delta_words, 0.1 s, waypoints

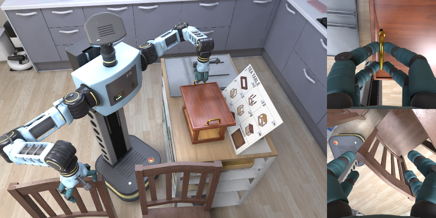R -302 814 342, 0 100 0, -62 0 -78, 79, tips 19 -48 131, 19 48 131, -19 48 131, -19 -48 131. L 199 848 959, 1 100 1, 16 1 -99, 2, tips 18 9 130, 19 -9 131, -19 -9 131, -19 9 131. Base. Camera 1076, 0 75 66, 100 0 0

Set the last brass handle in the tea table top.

R right 1 tipright 1 open 1t500500500i500500500m500500500r500500500 L down 1 near 1 tipaway 0 close 2t500486493i500525486m500522488r500479488 B500500500
